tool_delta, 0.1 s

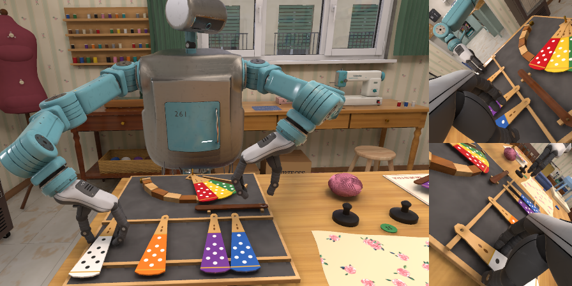R -240 360 482, 0 100 0, 100 0 2, 41, tips 15 18 125, 21 74 125, 4 74 126. L 92 282 535, 0 100 1, 100 0 3, 43, tips 15 -18 124, 21 -76 125, 4 -75 125. Base. Camera 385, 0 30 95, 100 1 0

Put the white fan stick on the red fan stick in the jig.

R500500501500500500488t500507500i501496500m500494500 L500500500500500500501t500500500i500499500m500500499 B500500500
